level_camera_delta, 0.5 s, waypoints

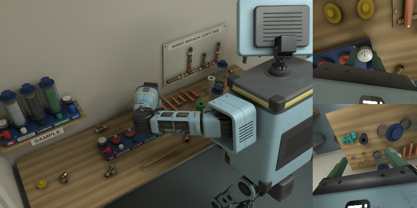R 532 921 1414, 0 100 -1, -84 -1 -53, 110. L -51 1131 1148, -1 100 0, 100 1 6, 40. Base. Camera 1190, -1 67 75, 100 2 0

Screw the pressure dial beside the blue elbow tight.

R500500500 L500499499499501500513 B500500500
